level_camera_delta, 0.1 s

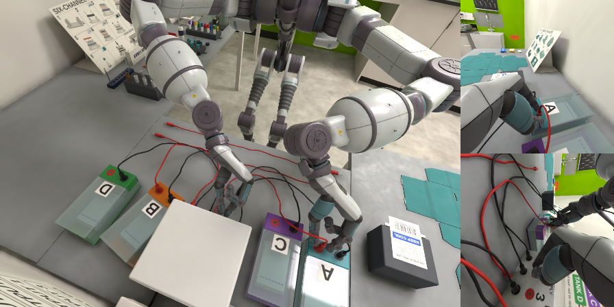R 13 555 244, -27 58 -77, 94 0 -33, 0, tips 20 48 152, 25 64 155, 9 55 85. L 250 532 156, -20 82 -54, -94 0 34, 5, tips 22 -40 153, 24 -76 155, 9 -54 94. Base. Camera 632, 3 78 62, 100 -4 0

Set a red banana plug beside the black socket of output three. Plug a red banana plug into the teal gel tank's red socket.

R500500500t500502499i500499500m500500500 L500501499500500500501t500500500i499500500m500500500
